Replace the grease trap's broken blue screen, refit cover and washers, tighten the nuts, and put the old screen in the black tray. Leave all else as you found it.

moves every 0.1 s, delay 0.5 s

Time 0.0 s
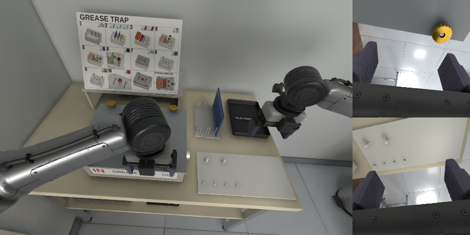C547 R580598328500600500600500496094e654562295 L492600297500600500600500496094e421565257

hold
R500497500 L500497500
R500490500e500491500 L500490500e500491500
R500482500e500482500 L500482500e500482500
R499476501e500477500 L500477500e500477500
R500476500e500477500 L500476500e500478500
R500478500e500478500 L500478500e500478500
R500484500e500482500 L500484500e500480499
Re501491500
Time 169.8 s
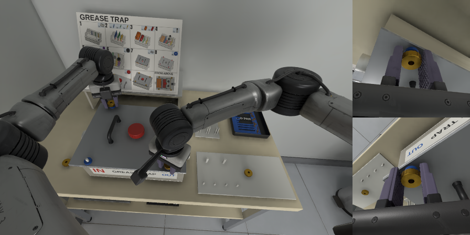C547 R503610304500600500419500559028e579559333 L445609365500600500598500518027e430565284

R501500501500559499500 L500500499500559500500
R501500501500559499500 L500501499500559500500e499495501
R500500501500559500500 L500501499500559500500
R500500500500559500500 L500501500500559500500
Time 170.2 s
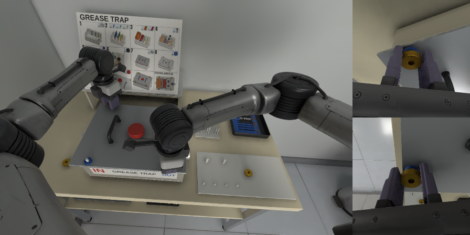C547 R503610304500600500494500600028e579563333 L445609365500600500577500436027e429563284

R500500500500559500500 L500501500500559500500
R500500500500559500500e500510497 L500501500500559500500
R500500500500559500500 L500501500500559500500
R500500500500559500500 L500501500500559500500e499495499
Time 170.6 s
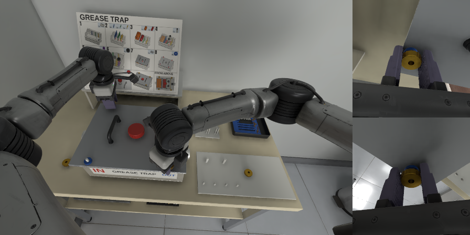C547 R503610304500600500572500569028e580567332 L446609365500600500501500400027e429562284

R500500500500558500500 L500501500500558500500
R500500500500539500500 L500501500500539500500
R500500500500516500500 L500500500500516500500
hold
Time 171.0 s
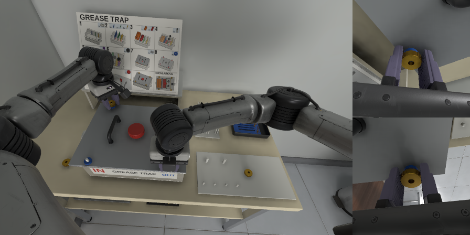C547 R503610304500600500599500489028e580572331 L445609365500600500424500435027e429561285

hold
R500500500500500500510 L500500500500500500510
R500500500500500500508 L500500500500500500509
hold
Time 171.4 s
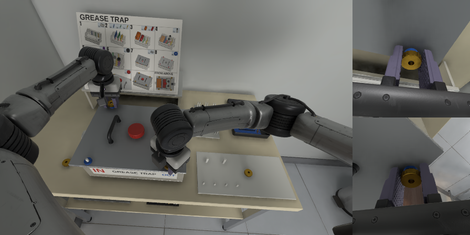C547 R503610304500600500571500429028e580577329 L445609365500600500400500497027e428560285

hold
hold
L500500500
R500500500500499500500 L500500500500499500500
R500500500500481500500 L500500500500481500500
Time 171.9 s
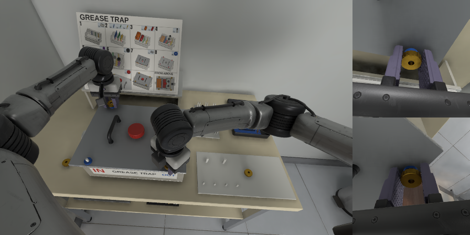C547 R503610304500600500570500429034e580577329 L445609365500600500400500498028e428560285

R500500500500457500500 L500500500500457500500
R500500501500444500500 L500500500500444500500
R500500501500441500500e500483506 L500500500500442500500e500500500
R500500500500441500500 L500500500500441500500
R500500500500441500500 L500500500500441500500
